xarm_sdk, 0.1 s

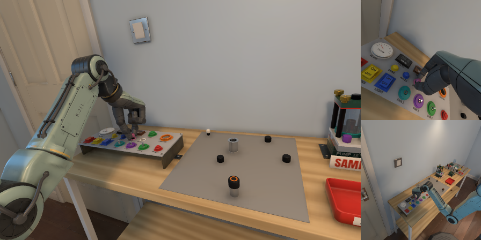R 493 264 71, -3 -2 -100, 91 42 -3, 3, tips 20 40 148, 22 70 150, 8 54 76, -13 51 67. Camera 244 -345 333, 57 74 -35, 76 -64 -12
arm.set_servo_cartesian([492.5, 263.9, 71.3, -178.0, 0.4, 115.1])
arm.set_gripper_position(21)
arm.move_thumb(19.8, 40.2, 148.3)
arm.move_index(22.0, 70.2, 150.3)
arm.move_middle(8.4, 54.1, 75.6)
arm.move_ring(-13.3, 51.4, 67.2)

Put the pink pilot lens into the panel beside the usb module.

arm.set_servo_cartesian([492.6, 264.0, 69.2, -178.1, 0.4, 115.1])
arm.set_gripper_position(0)
arm.move_thumb(20.4, 50.0, 145.8)
arm.move_index(22.9, 60.8, 147.2)
arm.move_middle(8.4, 53.2, 76.2)
arm.move_ring(-13.3, 50.5, 67.8)
